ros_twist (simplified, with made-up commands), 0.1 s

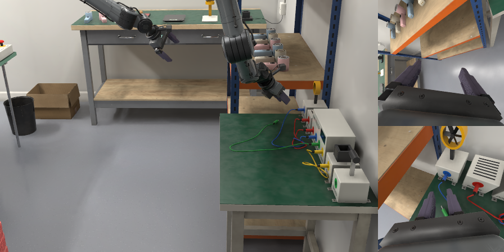R 441 -233 108, 70 -7 -71, -9 -100 1, 30. L 212 269 257, 71 0 -71, -66 -35 -66, 94. Base. Camera -935 -1464 833, 53 74 -42, 81 -59 -2

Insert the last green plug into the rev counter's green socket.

right_twist: {linear: {x: -0.092, y: 0.006, z: -0.084}, angular: {x: 0.06, y: 0.04, z: 0.99}}
right_gripper: {position: 0.030}
left_twist: {linear: {x: 0.000, y: 0.000, z: 0.000}, angular: {x: 0.00, y: 0.00, z: 0.00}}
left_gripper: {position: 0.094}
cmd_vel: {linear: {x: 0.000, y: 0.000}, angular: {z: 0.00}}
